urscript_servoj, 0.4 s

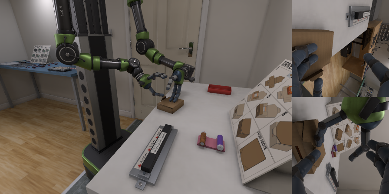R joints -62 -12 93 -44 -64 76, 432 33 105, 100 -1 -9, 9 -1 100, 88, tips 0 -48 147, 12 58 147, -12 58 147. L joints 2 7 66 95 -89 72, 498 10 87, 7 -81 -58, 3 -58 81, 87, tips 0 54 146, 12 -51 147, -12 -50 147. Torso joints 699. Base. Camera 828 -598 355, -58 72 -38, 78 62 -2
servoj([-1.0800, -0.2095, 1.6235, -0.7599, -1.1235, 1.3329]) # right
rq_move(76) # right
set_thumb([0.000, -0.048, 0.147]) # right
set_index([0.012, 0.058, 0.147]) # right
set_middle([-0.012, 0.058, 0.147]) # right
servoj([0.0284, 0.1280, 1.1459, 1.6591, -1.5519, 1.2533]) # left
rq_move(78) # left
set_thumb([0.000, 0.054, 0.146]) # left
set_index([0.012, -0.051, 0.147]) # left
set_middle([-0.012, -0.050, 0.147]) # left
set_torso([0.699])
set_base([0.000, 0.000, 0.0000])

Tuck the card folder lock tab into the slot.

servoj([-1.1006, -0.2152, 1.6206, -0.7705, -1.1318, 1.3568]) # right
rq_move(59) # right
set_thumb([0.000, -0.057, 0.146]) # right
set_index([0.012, 0.058, 0.146]) # right
servoj([0.0291, 0.1407, 1.0822, 1.6714, -1.5594, 1.2200]) # left
rq_move(3) # left
set_thumb([0.000, 0.054, 0.145]) # left
set_index([0.012, -0.087, 0.137]) # left
set_middle([-0.012, -0.090, 0.135]) # left
set_torso([0.697])
set_base([0.000, 0.000, 0.0001])
